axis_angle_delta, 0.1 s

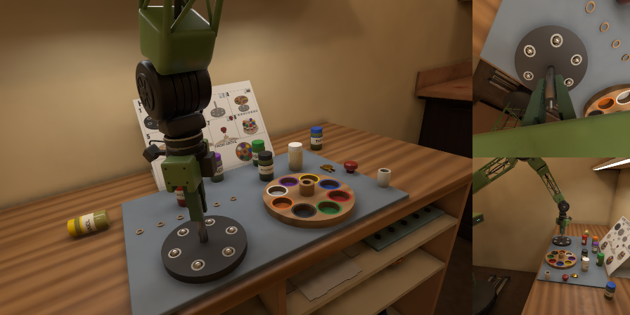R 912 190 89, 0 0 -100, 82 -58 0, 17. Base. Camera 512 274 372, 84 -37 -39, -44 -89 -11

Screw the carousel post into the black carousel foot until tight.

position: 0.0 0.0 0.0; rotation: 0.00 0.00 -1.00 20.5; gripper: 0.0
base: 0.0 0.0 0.0
